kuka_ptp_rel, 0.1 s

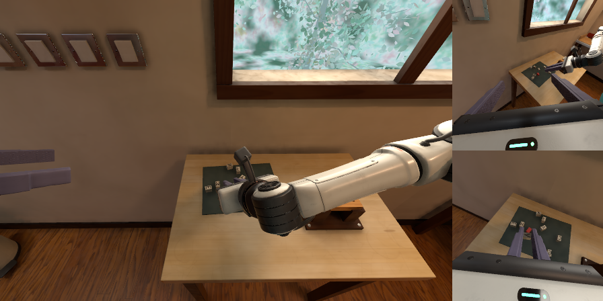R joints 83 29 -106 129 -153 80 95, 458 -33 914, 68 20 -71, 28 -96 0, 21. L joints -9 51 48 131 -75 86 -4, 376 293 1108, 56 -66 -50, -61 -74 28, 128. Torso joints 375. Base. Camera 152 -3 1348, 72 -3 -70, -4 -100 0

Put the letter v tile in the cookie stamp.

R: PTP_REL {A1 1.61, A2 6.54, A3 -1.10, A4 2.36, A5 0.54, A6 -5.76, A7 -5.81}
R: GRIP(12.4)
L: PTP_REL {A1 -0.13, A2 -0.22, A3 -0.05, A4 0.06, A5 -0.15, A6 -0.01, A7 -0.17}
SET_torso({t1 1.4})
